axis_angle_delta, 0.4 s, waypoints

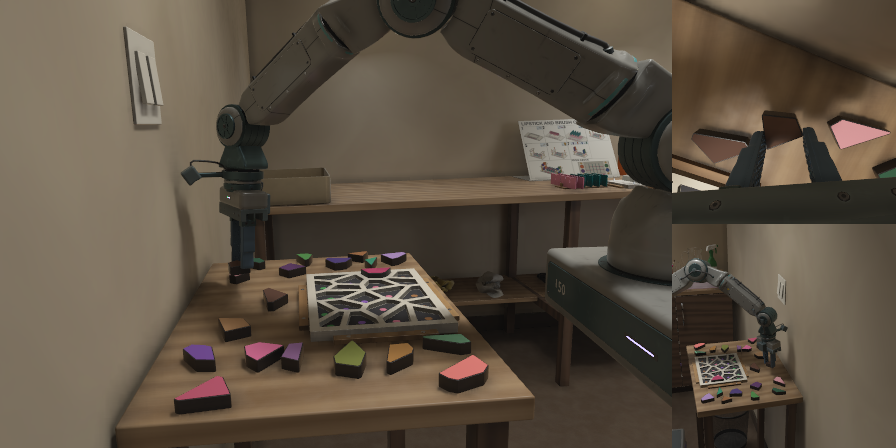R 664 -201 62, 7 4 -100, 51 -86 0, 36. Base. Camera 494 641 288, 1 -98 -20, -100 0 -3

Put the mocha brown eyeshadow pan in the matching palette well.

position: -14.4 -1.5 0.5; rotation: 0.00 0.03 -1.00 21.4; gripper: 3.0
base: 0.0 0.0 0.0
